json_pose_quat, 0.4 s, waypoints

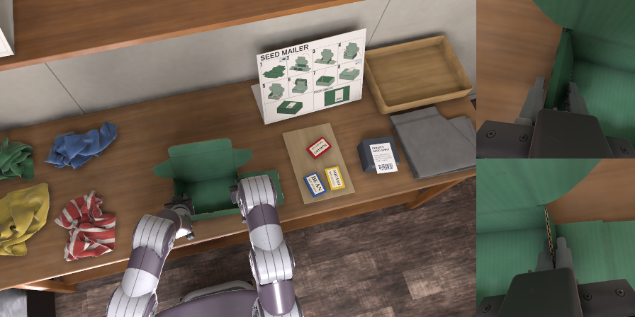R 521 -199 27, 61 1 -79, 1 -100 0, 7. L 509 29 41, 62 1 -79, 0 -100 -2, 33. Base. Camera 95 -93 1390, 36 -8 -93, -24 -97 0
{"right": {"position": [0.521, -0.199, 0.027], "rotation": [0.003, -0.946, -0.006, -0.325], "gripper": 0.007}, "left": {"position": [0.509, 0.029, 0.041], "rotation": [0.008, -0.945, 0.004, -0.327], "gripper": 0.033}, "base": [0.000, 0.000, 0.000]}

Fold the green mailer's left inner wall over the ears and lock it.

{"right": {"position": [0.519, -0.198, 0.019], "rotation": [0.004, -0.945, -0.011, -0.328], "gripper": 0.000}, "left": {"position": [0.509, 0.036, 0.039], "rotation": [0.029, -0.946, 0.008, -0.321], "gripper": 0.000}}
